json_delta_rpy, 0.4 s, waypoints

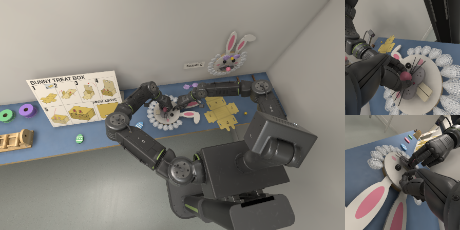R 480 79 23, 0 4 -100, 5 100 4, 0, tips 28 66 79, 24 92 102, 5 34 54, -9 31 49, -19 31 46. L 473 185 58, 0 0 -100, 39 92 0, 21, tips 15 -22 105, 20 -57 106, 4 -55 105, -8 -34 48, -18 -34 44. Base. Camera 20 296 1019, 39 -14 -91, -20 -98 7

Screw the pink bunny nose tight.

{"right": {"position": {"x": 0.1, "y": -1.5, "z": -7.3}, "rotation": {"roll": -2.0, "pitch": -0.1, "yaw": 0.0}, "thumb": {"thumb_x": 0.1, "thumb_y": 0.0, "thumb_z": 0.1}, "index": {"index_x": -2.2, "index_y": -12.8, "index_z": 3.0}, "middle": {"middle_x": 0.3, "middle_y": 0.2, "middle_z": 0.6}, "ring": {"ring_x": -0.1, "ring_y": 0.0, "ring_z": 0.0}, "little": {"little_x": 0.2, "little_y": 0.0, "little_z": -0.1}}, "left": {"position": {"x": 0.4, "y": -0.1, "z": 0.2}, "rotation": {"roll": 0.0, "pitch": 0.0, "yaw": -3.5}, "grip": 0.36, "thumb": {"thumb_x": -0.6, "thumb_y": 4.5, "thumb_z": 0.1}, "index": {"index_x": 0.1, "index_y": -5.3, "index_z": 0.0}, "middle": {"middle_x": 0.0, "middle_y": -5.1, "middle_z": -0.1}, "ring": {"ring_x": 0.0, "ring_y": 0.5, "ring_z": 1.2}, "little": {"little_x": 0.2, "little_y": 0.0, "little_z": -0.1}}, "base": {"forward": 0.1, "left": -0.2, "turn_left": 0.0}}
